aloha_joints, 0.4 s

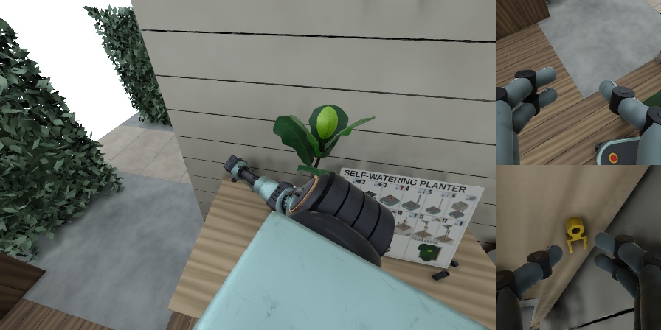R joints 18 32 58 -1 -88 37, 416 -615 857, -25 -46 -85, 67 -72 19, 31, tips 0 -24 146, 12 24 147, -12 23 146. L joints -57 10 137 1 -29 88, 307 242 955, 78 -6 -63, -17 -98 -11, 42, tips 0 30 146, 12 -29 147, -12 -29 146. Torso joints 833. Base. Head -56 43. Camera 97 -69 1601, 41 -60 -69, -83 -56 0
[-0.993, 0.182, 2.395, 0.013, -0.507, 1.541, 0.33, 0.000, 0.030, 0.146, 0.012, -0.029, 0.147, -0.012, -0.029, 0.146, 0.319, 0.550, 1.012, -0.015, -1.542, 0.642, 0.24, 0.000, -0.024, 0.146, 0.012, 0.024, 0.147, -0.012, 0.023, 0.146, 0.833, 0.000, 0.000, 0.000, -0.971, 0.758]

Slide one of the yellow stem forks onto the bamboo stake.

[-0.992, 0.182, 2.395, 0.013, -0.507, 1.541, 0.33, 0.000, 0.030, 0.146, 0.012, -0.030, 0.147, -0.012, -0.029, 0.146, 0.331, 0.547, 0.950, -0.026, -1.490, 0.640, 0.24, 0.000, -0.025, 0.146, 0.012, 0.024, 0.147, -0.012, 0.024, 0.146, 0.833, 0.000, 0.000, 0.000, -0.970, 0.758]
